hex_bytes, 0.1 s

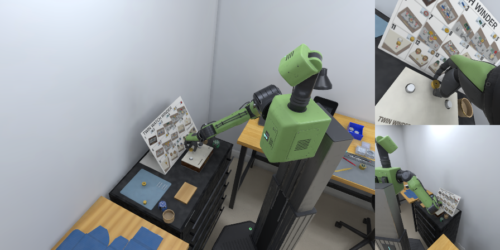R 41 1197 1156, -1 100 2, -82 -2 57, 15, tips 8 25 125, 22 66 126, 7 45 69, -10 42 62. Base. Camera 2147, 1 66 76, 100 -2 0

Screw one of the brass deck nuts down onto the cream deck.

800800800800800800F3E8078128057F87EC805800800800800800800800800800
